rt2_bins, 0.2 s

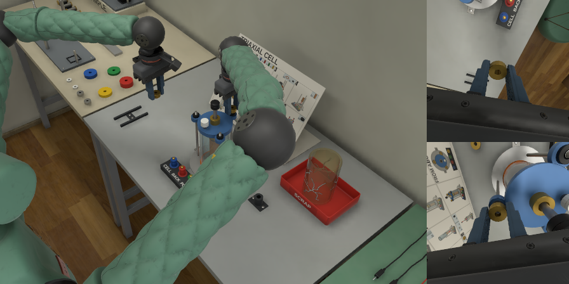R 826 114 228, 0 0 -100, -100 -3 0, 27. L 646 264 292, 0 0 -100, -100 -8 0, 27. Base. Camera 82 -666 1151, 46 54 -71, 76 -65 -1

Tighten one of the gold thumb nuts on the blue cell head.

0 128 128 128 129 129 127 255 128 128 128 128 128 128 215 128 128 128
